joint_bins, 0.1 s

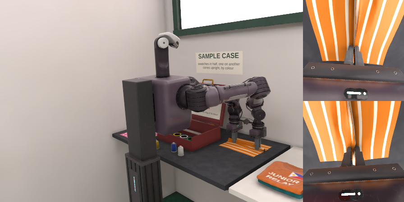R joints 96 27 -124 72 -62 14 45, 573 -214 17, 0 0 -100, 100 3 0, 8. L joints 91 -14 -125 44 -64 25 66, 567 -53 17, 0 0 -100, -100 -3 0, 3. Torso joints 708. Base. Camera -730 -1028 653, 55 81 -21, 81 -58 -8

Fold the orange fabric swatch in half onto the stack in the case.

131 130 129 131 125 128 128 14 132 129 130 131 125 129 128 12 128 128 128 128
